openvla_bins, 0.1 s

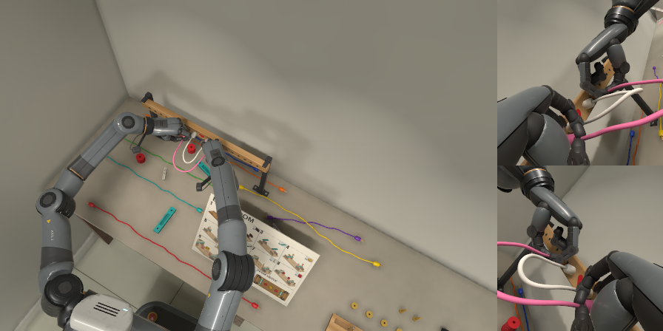R -150 -54 1368, -19 -6 98, -26 -96 -11, 0, tips 17 37 108, 24 50 108, 6 45 63, -14 43 56. L -237 -99 1384, 42 31 85, -90 30 33, 0, tips 17 -38 107, 24 -51 108, 6 -45 63, -14 -43 56. Base. Camera 1465, 7 -45 -89

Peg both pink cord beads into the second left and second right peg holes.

129 126 128 128 128 128 0 128 128 128 128 128 128 128 128 128 128 128 128 129 127 128 128 128 128 1 128 128 128 128 128 128 128 128 128 128 128 128 128 128 128
